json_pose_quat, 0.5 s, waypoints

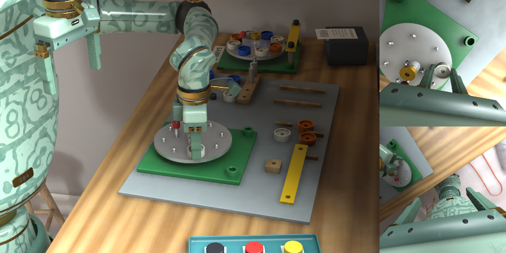R 349 12 294, 0 0 -100, 0 -100 0, 110. L 474 218 63, 0 0 -100, 57 -82 0, 37. Base. Camera 1135 -722 794, -50 70 -51, 82 57 -4
{"right": {"position": [0.349, 0.012, 0.294], "rotation": [0.000, 1.000, 0.000, -0.001], "gripper": 0.110}, "left": {"position": [0.474, 0.218, 0.063], "rotation": [0.001, -0.954, -0.300, 0.002], "gripper": 0.037}, "base": [0.000, 0.000, 0.000]}

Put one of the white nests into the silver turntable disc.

{"left": {"position": [0.474, 0.218, 0.062], "gripper": 0.048}}
